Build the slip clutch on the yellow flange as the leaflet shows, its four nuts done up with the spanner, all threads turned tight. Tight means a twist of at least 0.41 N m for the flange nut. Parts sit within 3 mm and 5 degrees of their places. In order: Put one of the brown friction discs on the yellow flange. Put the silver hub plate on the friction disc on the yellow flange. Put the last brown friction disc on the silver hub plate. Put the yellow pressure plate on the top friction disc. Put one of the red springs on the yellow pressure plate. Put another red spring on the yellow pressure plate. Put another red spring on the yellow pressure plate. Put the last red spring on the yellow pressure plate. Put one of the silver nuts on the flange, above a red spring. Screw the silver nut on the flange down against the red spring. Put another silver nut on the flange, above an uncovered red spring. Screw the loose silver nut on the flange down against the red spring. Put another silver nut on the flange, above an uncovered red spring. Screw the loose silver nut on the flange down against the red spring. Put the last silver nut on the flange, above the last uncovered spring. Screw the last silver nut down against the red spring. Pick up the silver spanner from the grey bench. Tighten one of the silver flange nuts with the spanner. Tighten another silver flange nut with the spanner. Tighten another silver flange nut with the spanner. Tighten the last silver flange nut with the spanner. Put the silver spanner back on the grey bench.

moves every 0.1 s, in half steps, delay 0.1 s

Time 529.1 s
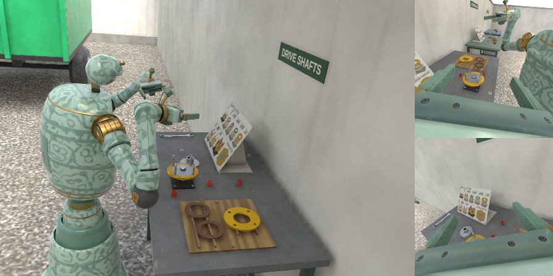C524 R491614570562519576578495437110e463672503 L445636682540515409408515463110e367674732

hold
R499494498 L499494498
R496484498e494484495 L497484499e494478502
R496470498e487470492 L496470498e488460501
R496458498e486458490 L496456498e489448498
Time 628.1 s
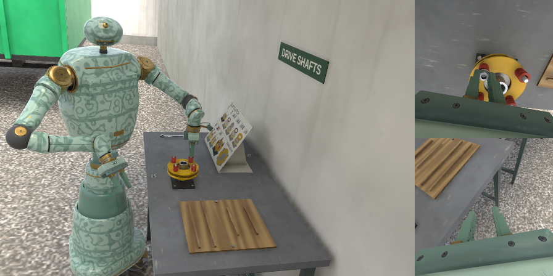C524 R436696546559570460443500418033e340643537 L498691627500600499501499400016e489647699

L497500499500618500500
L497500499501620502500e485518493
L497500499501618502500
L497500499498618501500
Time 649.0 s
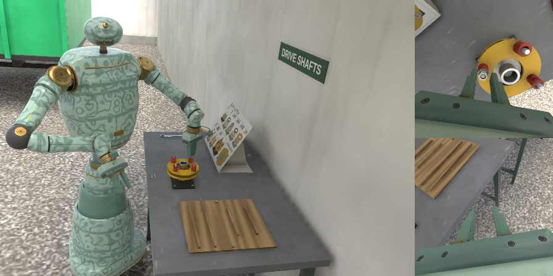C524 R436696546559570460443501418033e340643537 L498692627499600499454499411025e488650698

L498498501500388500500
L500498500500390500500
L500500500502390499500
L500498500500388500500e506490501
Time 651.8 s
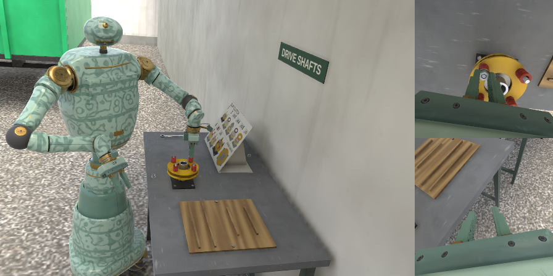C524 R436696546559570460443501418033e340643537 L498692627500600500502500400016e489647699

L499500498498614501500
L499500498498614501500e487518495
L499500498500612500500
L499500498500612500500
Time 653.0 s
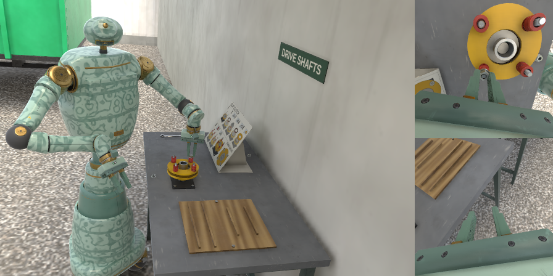C524 R436696546559570460443500418033e340643537 L498692627500600499400500506016e485654697

hold
hold
L500486500
L501462497
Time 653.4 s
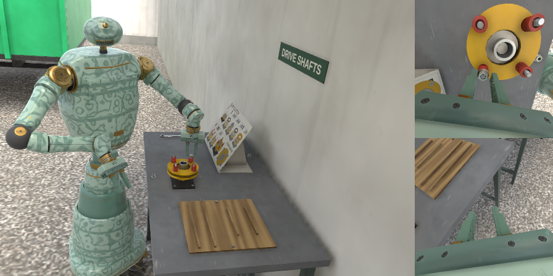C524 R436696546559570460443501418033e340643537 L498692627500600499400500506026e485654697

L495438489496498501500
L486424476491496501500
L472420466484490501511
L456426465478478500500e512478492
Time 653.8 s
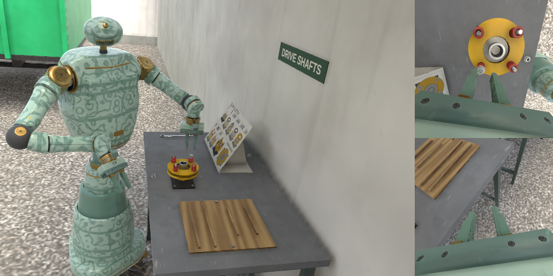C524 R436696546559570460443500418033e340643537 L496678623500600494400500504032e489647696

L442442472473464499500
L433462483469454497500
L430486497465450492500
L424510509463452489500
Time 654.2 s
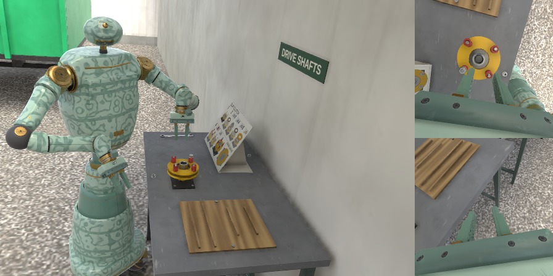C524 R436696546559570460443501418033e340643537 L483667618507596474403501476037e491645696

L419534520463470489500e450576547
L421554526467498491500
L427568528471524493500
L436576527477548494500
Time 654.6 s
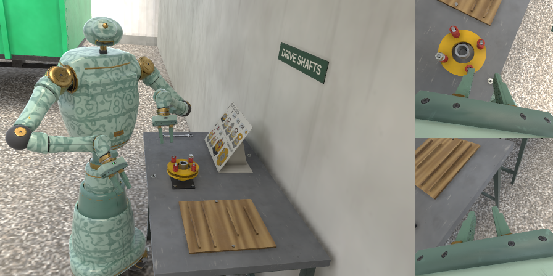C524 R436696546559570460443501418033e340643537 L466676622518586452407499463037e480659707

L447586522477558494500
L457594515476558497500
L474588511479544498500
L487574506482526498500
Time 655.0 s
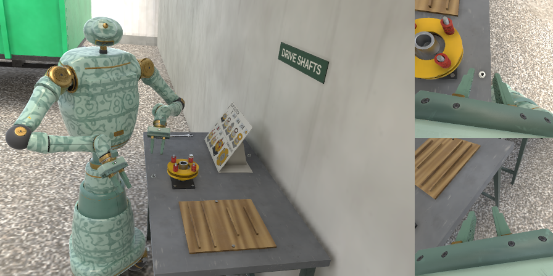C524 R436696546559570460443501418033e340643537 L455695626498576435400499501037e469662731

L497552502486512500500
L501524502
hold
hold
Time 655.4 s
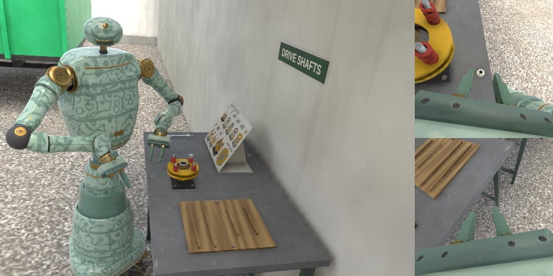C524 R436696546559570460443501418033e340643537 L454703626493570429400500509037e467660737

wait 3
L502500499
hold
L499500498
hold
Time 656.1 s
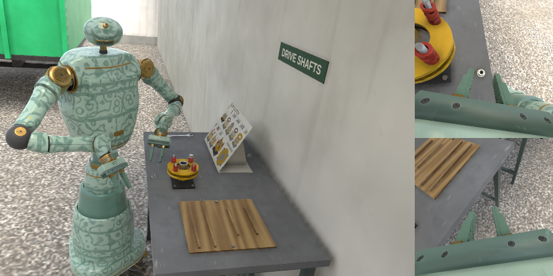C524 R436696546559570460443501418033e340643537 L454703626493570429400499509037e467660737

hold
L499520491500498500500
L498540480e497516475
L496548473500498500500e505514468
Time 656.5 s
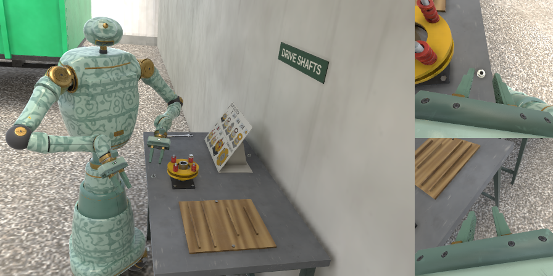C524 R436696546559570460443500418033e340643537 L454706625493570429400499508037e466662736

L498546472e507510468
L498538480e510506472
L498530487e511502478
L499522491e506502484
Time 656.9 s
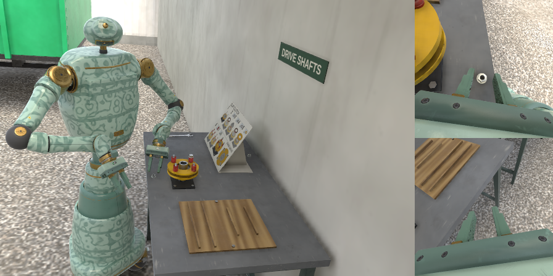C524 R436696546559570460443501418033e340643537 L454716619494570429400499508037e468664729

L499516491
L498510494
L500504500500500500476
hold
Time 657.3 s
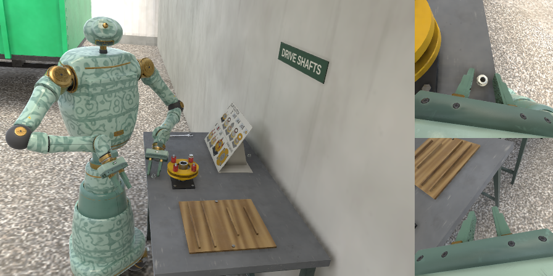C524 R436696546559570460443501418033e340643537 L454719618494570429400499508037e468665727

hold
hold
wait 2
L500478500
L500456500
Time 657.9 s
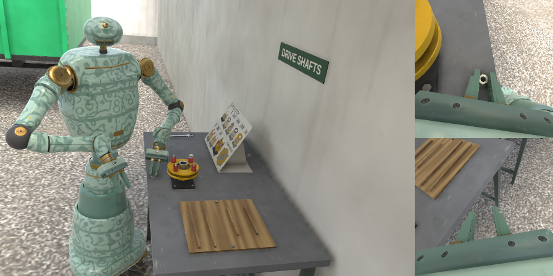C524 R436696546559570460443501418033e340643537 L454719618494570429400499508016e468665727

L501440497500496500500
L503428491500494500500
L508414480500488500500
L516402470500482500500e509506467
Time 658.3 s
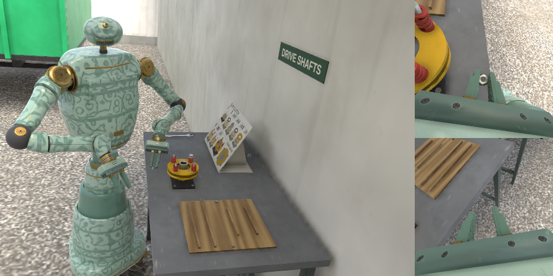C524 R436696546559570460443501418033e340643537 L454705617497570429400499504016e471662727

L527398465500472500500
L539402461497464499500
L553420464497460499500
L563442471499458498500
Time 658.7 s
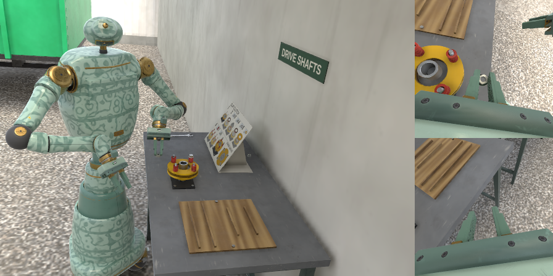C524 R436696546559570460443501418033e340643537 L461683609512569429402499482016e473664717

L570468481502460499500
L567492488503466501500e494510470
L554514494502470499500
L537526501502474499500
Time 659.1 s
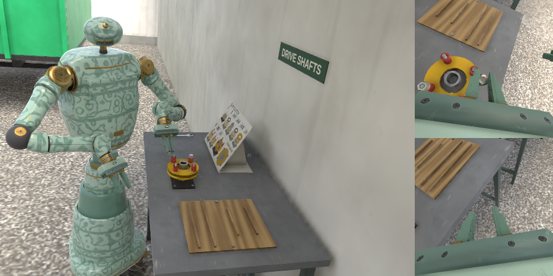C524 R436696546559570460443501418033e340643537 L475678606530570436410499456016e474666707

L518520502500486500500
hold
hold
hold
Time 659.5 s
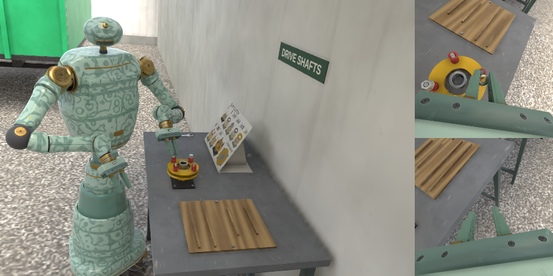C524 R436696546559570460443501418033e340643537 L479682606536570439414499448016e471667707

hold
hold
L498500501
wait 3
L507502485
L517508471
L517516471
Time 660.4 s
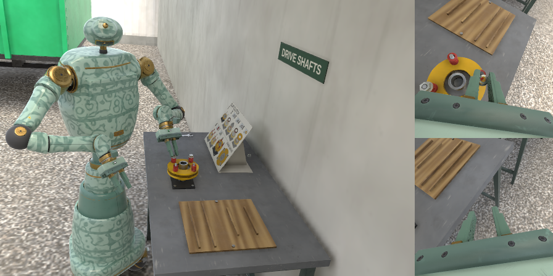C524 R436696546559570460443500418033e340643537 L480682604536570439414499448016e472667706

L512520482
L506518491
L501516497
L498516501
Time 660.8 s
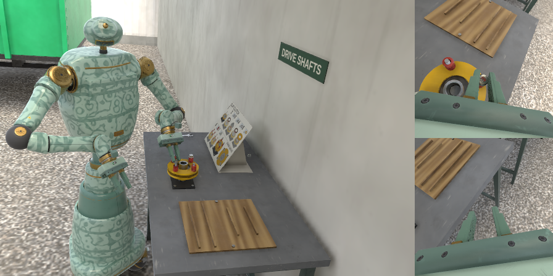C524 R436696546559570460443501418033e340643537 L483686600536570439414499448016e472667703

L498516501
hold
L498506501
L497500499500500500500
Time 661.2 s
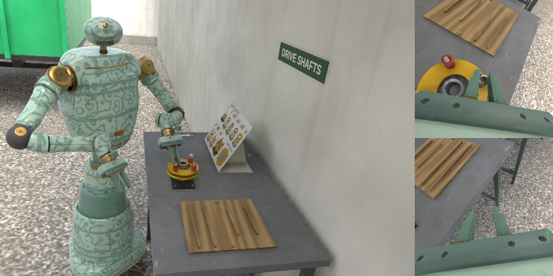C524 R437696546559570460443500418033e340643537 L483689600536570439415499448016e471668704

hold
hold
L497500499500500500513
hold
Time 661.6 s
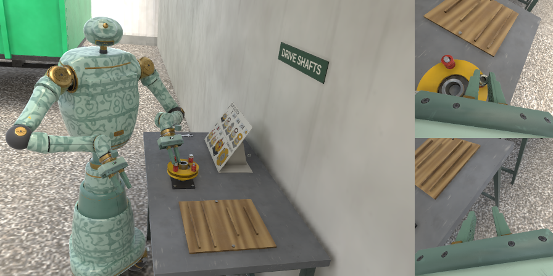C524 R436696546559570460443500418033e340643537 L483689600537570439415499448019e471668704

hold
hold
L500500500504500502500
L500500500518498512500
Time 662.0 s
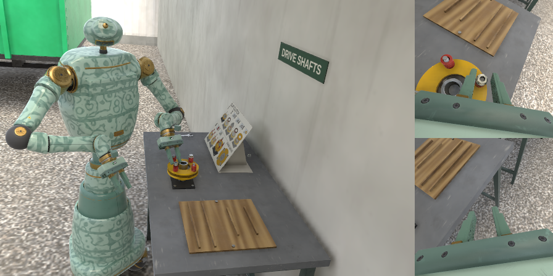C524 R436696546559570460443501418033e340643537 L482689600537571439415499448029e471668703

L503500501535494522500
L503500501543488527500
L502500499541480528500
L500500500536468528500
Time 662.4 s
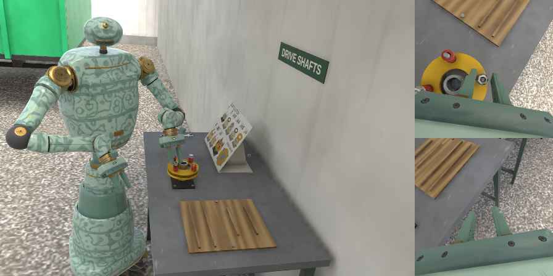C524 R436696546559570460443500418033e340643537 L483689600526588461418499442029e473666692

L502500503535458529500
L502502506528442530500
L497502507522430529500
L493502507514416524500e516468470
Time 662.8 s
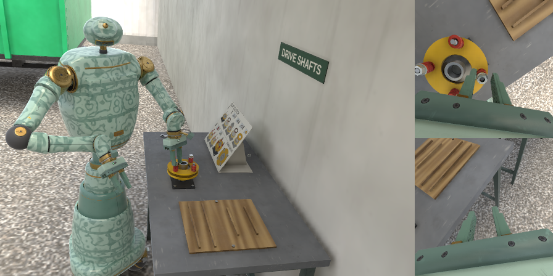C524 R436696546559570460443500418033e340643537 L483690600513599489445498416029e472661676

L493500507509406520500e528464488
L495500506503398515500e525474497
L498500504500394510500e516484501
L498498501499394506500
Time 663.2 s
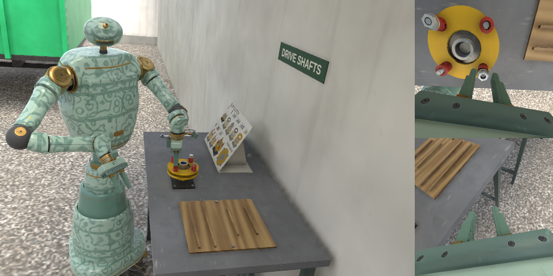C524 R436696546559570460443501418033e340643537 L482691601501600499513499401029e477655672

L498498501498392501500
L498500501500392500500e508492504
L500500500500392500500
L500500500500390500500
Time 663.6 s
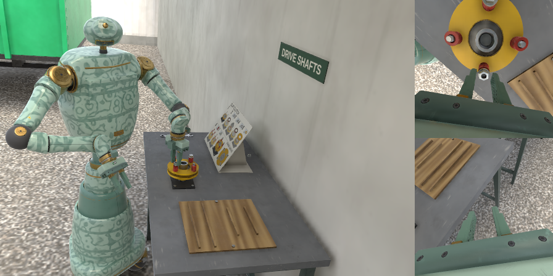C524 R436696546559570460443500418033e340643537 L481690601500600499581500441029e479652673

L498498501500390500500e509492503
L498498501500392500500
L498500501500392500500
L500498500500392500500e507490503
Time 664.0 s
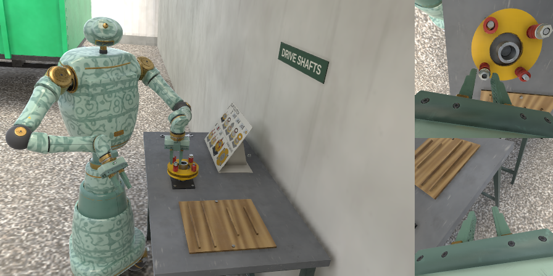C524 R436696546559570460443501418033e340643537 L481690601500600500598500519029e481650673

L500498500500390500500
L500500500500392500500
L500500500500392500500
L500498500499392498500e507492503
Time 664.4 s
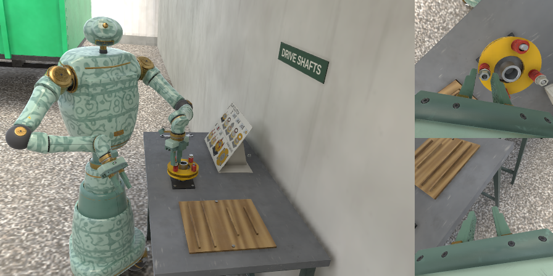C524 R436696546559570460443501418033e340643537 L481691601500600500554500584029e483647673

L499498503499400498500
L499500503498436501500
hold
L498498501500496500500
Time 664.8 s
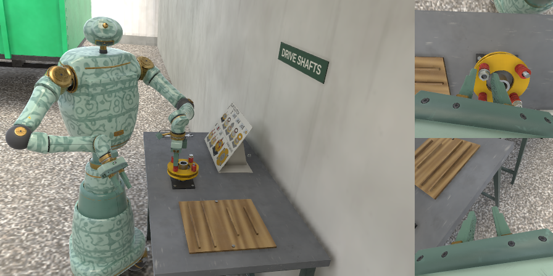C524 R436696546559570460443501418033e340643537 L481690602500600499498501600029e485645674

hold
hold
L500500500
L500500500500502500484
hold
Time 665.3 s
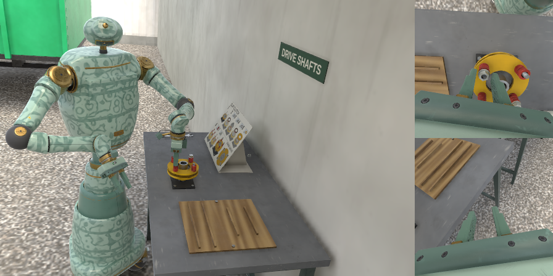C524 R436696546559570460443501418033e340643537 L481690602500600499497501600029e485645674

L498500501500500500500
hold
L497500499500508500500
L499500498500546500500
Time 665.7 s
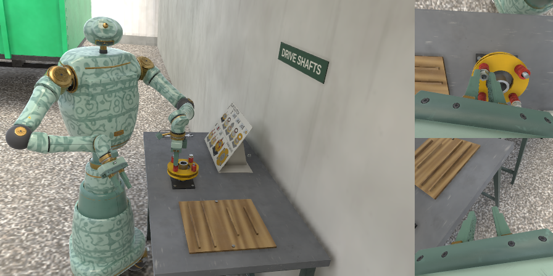C524 R436696546559570460443501418033e340643537 L481690602500600499498501600016e485645674

L499500498500588500500e490514500
L499500498500610500500
L499500498501614502500
L499500498501612502500e489514498
